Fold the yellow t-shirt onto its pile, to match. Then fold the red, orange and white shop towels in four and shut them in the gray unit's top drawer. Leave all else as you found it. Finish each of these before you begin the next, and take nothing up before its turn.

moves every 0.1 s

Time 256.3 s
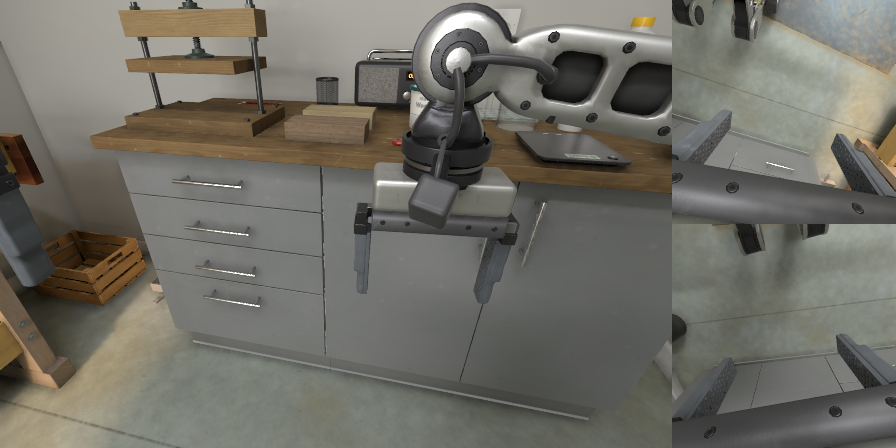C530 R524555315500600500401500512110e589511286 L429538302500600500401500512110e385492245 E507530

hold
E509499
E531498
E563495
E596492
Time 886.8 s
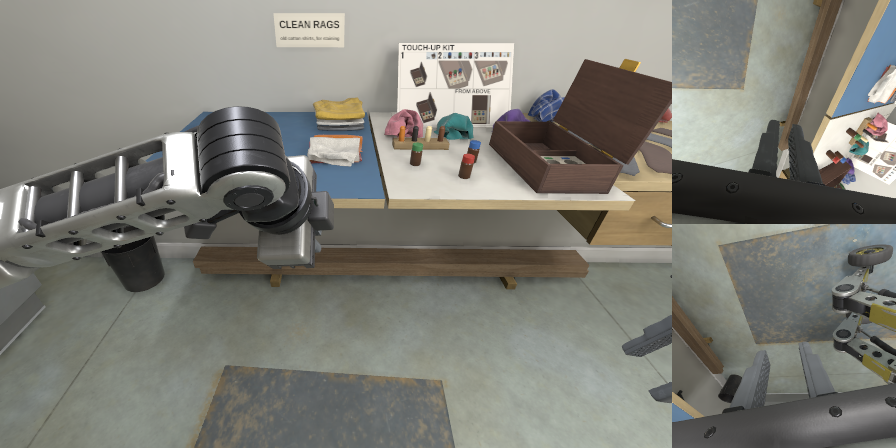C535 R579575296473595517498517402033e632529225 L495566339518579558501441581012e416543298 E500535

B567500500
B570500500
B572500500
B572500500
B572500500
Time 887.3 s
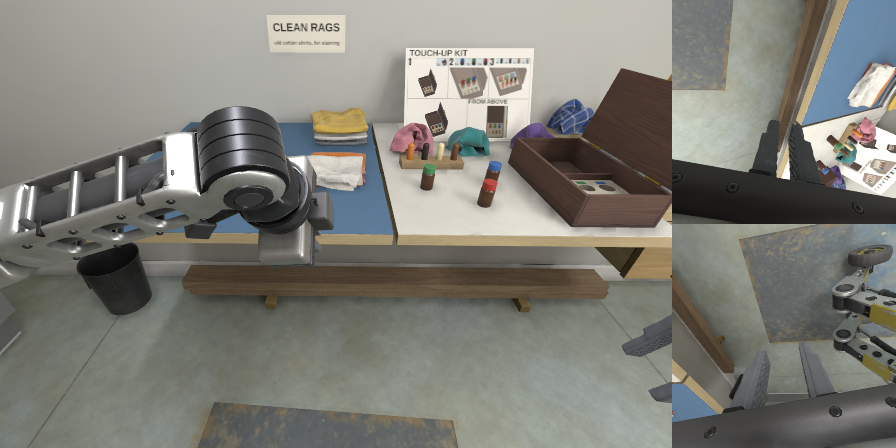C535 R579575296473595517498517401033e632529225 L495566339518580558501441581012e416543298 E500535

B571500500
B569500500
B566500500
B562500500
B558500500
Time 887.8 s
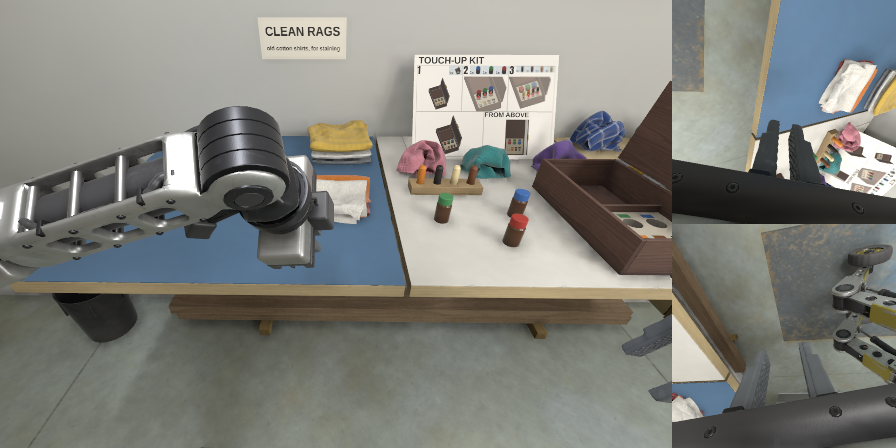C535 R579575296473595517498517401033e632529225 L495566339518580558501441581012e416543298 E500535

B552500500
B546500500
B539500500
B531500500
B523500500
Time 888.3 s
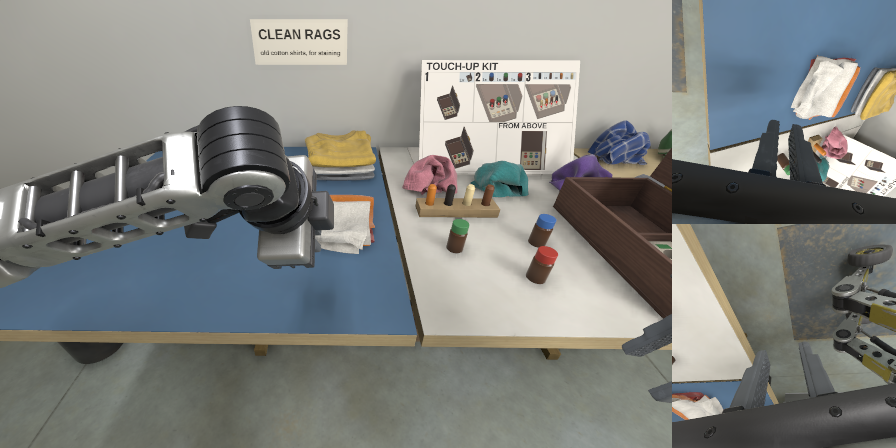C535 R579575295473595517498517401033e632529224 L495566339518580558501441581012e416543297 E500535

B515500500
B507500500
hold
hold
R499502501 L500500501
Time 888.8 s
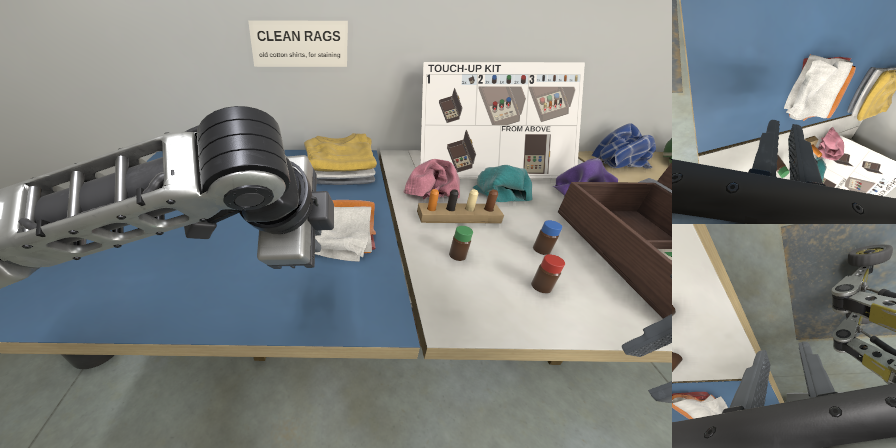C535 R579575296473595517498517401033e632529225 L495566339518580558501441581012e416543298 E500535

R498506502501500500500 L501501504500500500503
R495512503503500500500 L501501508
R493517505505500500503 L502502510500499501495
R491523507506500500500 L502503514
R489528509507500500500 L503503518499499501500
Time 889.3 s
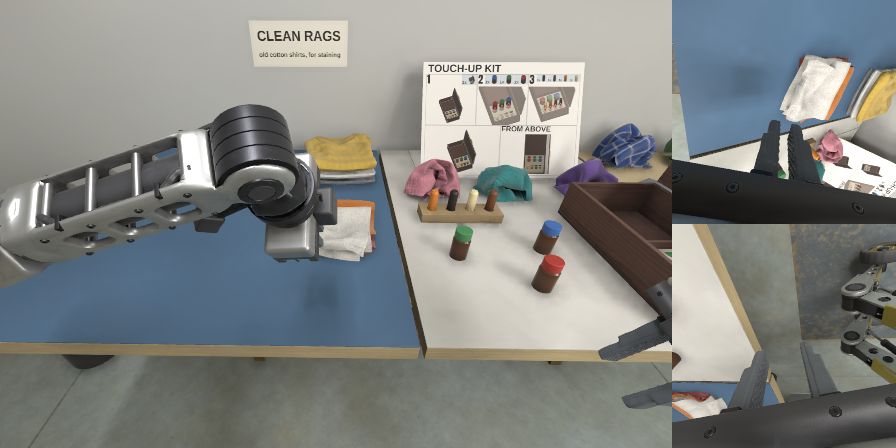C535 R576582298473594523498523403036e632529225 L495567343517580558500441581010e418543299 E500535

R487533510508500500500 L503503522499499501500
R485535511510500500503 L504504524500499502500
R484533510512499500500 L504505525500499502500
R484528509512499500500 L504505525500499502503
R485520507513500500500 L503506524500499502500
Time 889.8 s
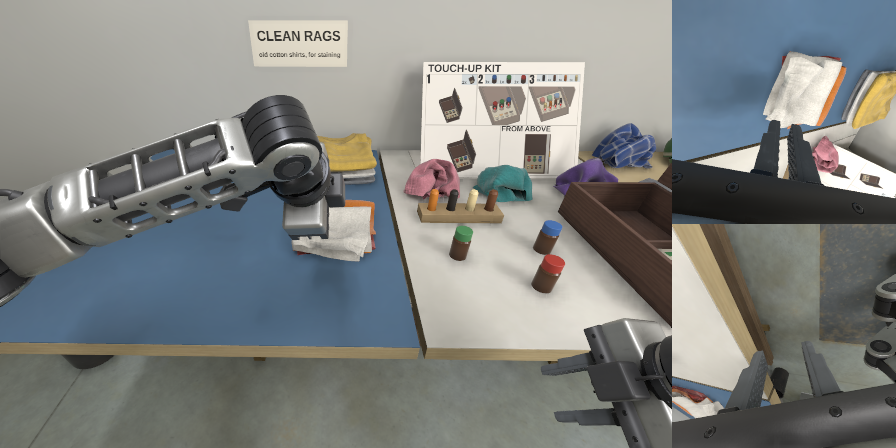C535 R569599303473588539499541409039e632532231 L497569356513581557501442582013e424542301 E500535

R486513506515500499504 L503506524500499502495
R486509504517500499500 L502506524
R487508504517500500500 L503505523500499501500
R487507504517500500500 L503506522499499501500
R487507504517500500503 L503506523500499501500
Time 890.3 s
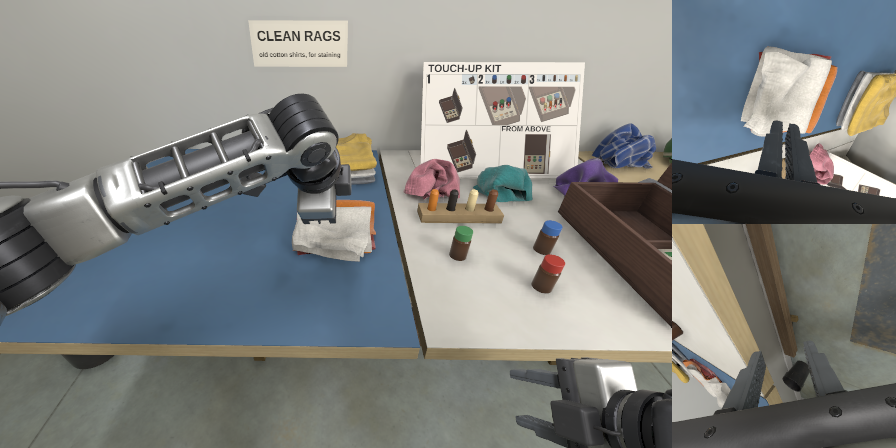C535 R561605306473573563500565424043e631535235 L499572368510582556501443582006e432542303 E500535

R487506503517500500500 L502506522500499502500
R488505503517500500500 L502506521500499502494
R488503504517500500500 L502506519500499501500
R488503504517500500503 L501507518500499501500
R489502503518500500500e493522514 L501508517500499501500
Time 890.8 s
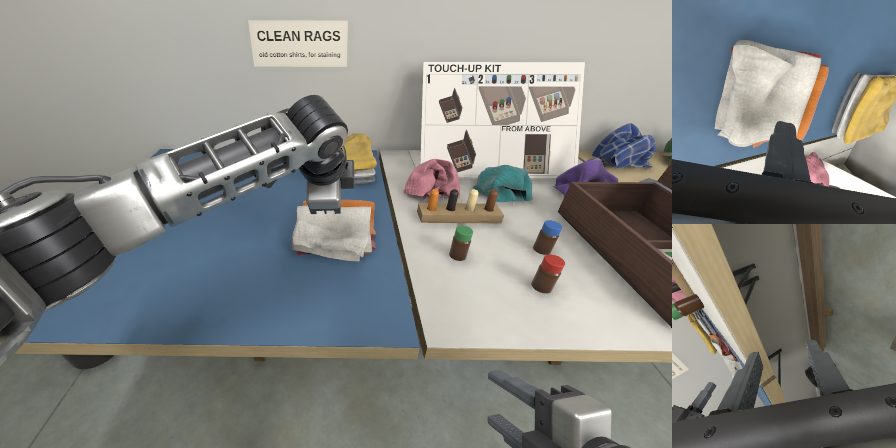C535 R554608307473551582499585447049e629545242 L500576379507583556501444583000e440541304 E500535

R489501503518500500500e492522515 L501508515500499502500
R488500504517500499500 L501508512
R489500503516500499500 L500508510500499501500
R489499503517500500500 L500509509
R489499503517500500504 L500509509
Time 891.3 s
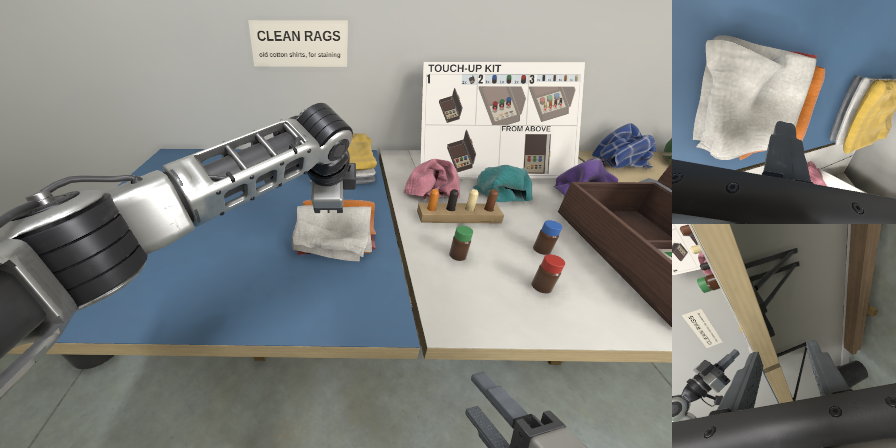C535 R549608309473523594500597476049e624558249 L500580386504583556501444583000e447541304 E500535

R490499503517500500500 L500509508
R490498503516500500505 L500510508
R490497503516500500500 L501510507
R491497504517500500500 L500511507
R491497503517500500500 L500511506
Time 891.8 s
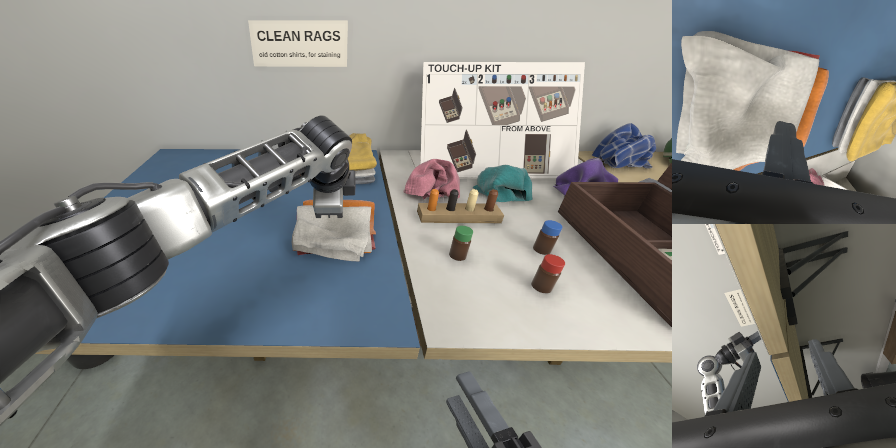C535 R543607310473494596500600506054e617569253 L500586390504583556501444583000e452543304 E500535

R491496503516500500500 L500511505
R491495502515500500500e485514509 L500511504
R492495503514500500503 L500511503
R493495503513500500500 L500510503
R495496502511500500500 L500508502
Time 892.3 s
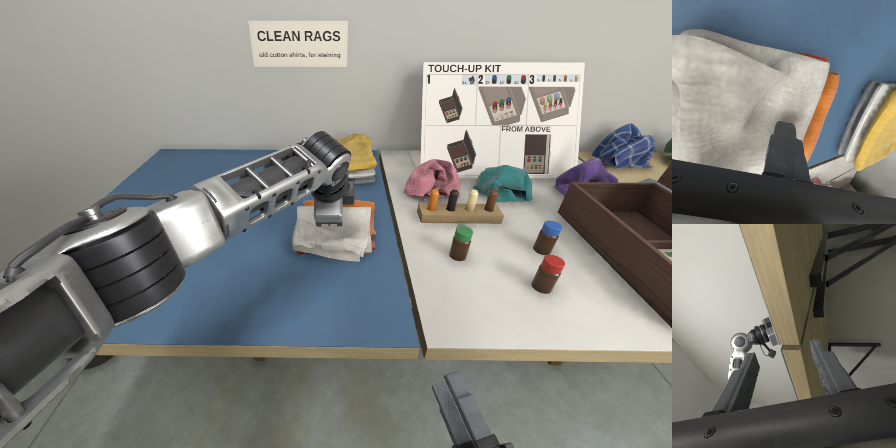C535 R539605312473468591500594533057e609577257 L500592392504583556501444583000e455545303 E500535

R496497501509500499500 L501506501
R497497501506500499500 L500505500
R498498501504500500500 L500504500
R498498501503500500500 L500503500
hold
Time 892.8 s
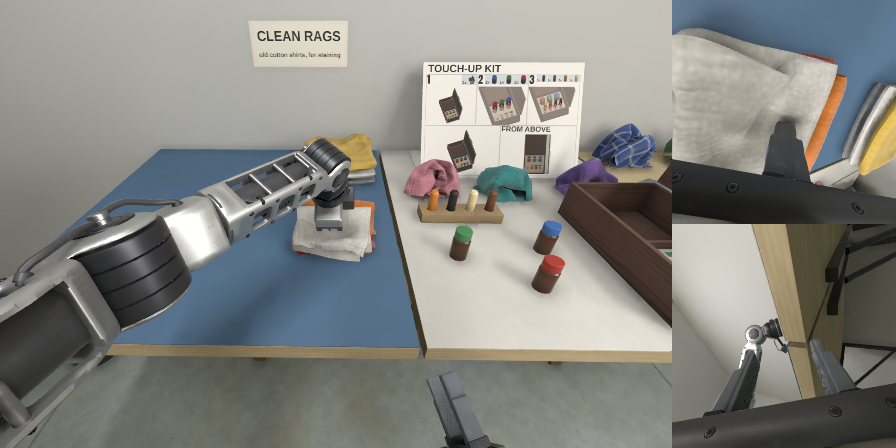C535 R537603312473458587500590544057e606579258 L500594392504583556501444583000e457546303 E500535

hold
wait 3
L499499501
hold
L500499501
hold
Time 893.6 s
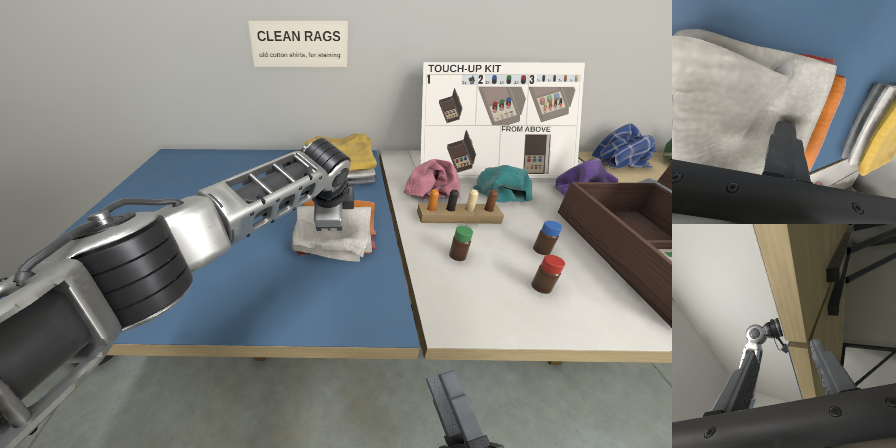C535 R537603312473458586501590544057e606579258 L500594393504583556501444583000e457545303 E500535

hold
L500500499
L500501497
L500501494
L500500492499500500500
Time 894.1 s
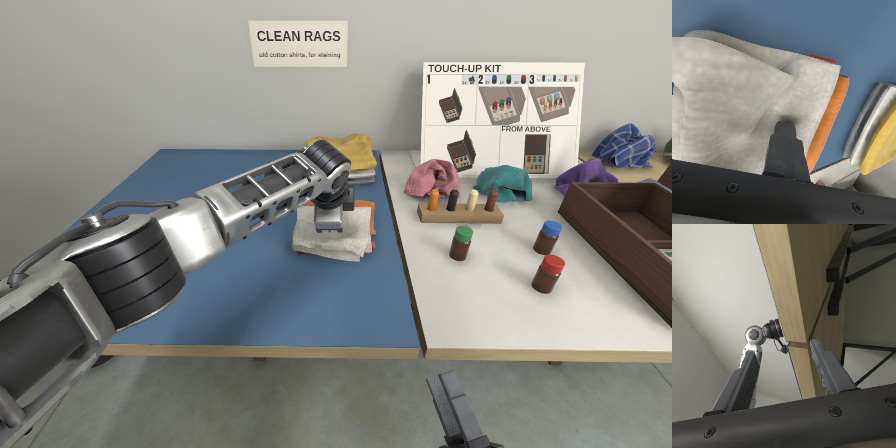C535 R537603312473458586501590544057e606579258 L500594391504583556501444583000e455546303 E500535

L500500489498500500500
L500500487
L500500484498500500500
L499501483e484501501
L500501482498500500500
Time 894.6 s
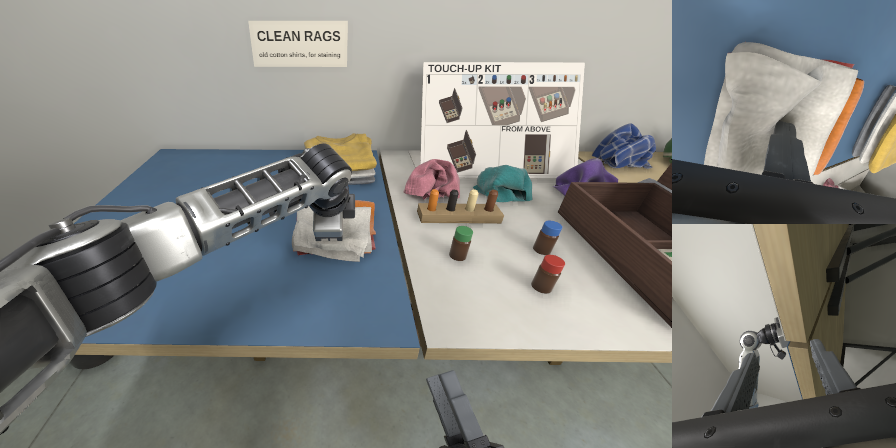C535 R537603312473458586501590544057e606579258 L500594383504584553501446584000e448548303 E500535

L500500481497500500500
L500500480497500500500
L500501480498500500500
L500501481498500500500
L500500482497500500500
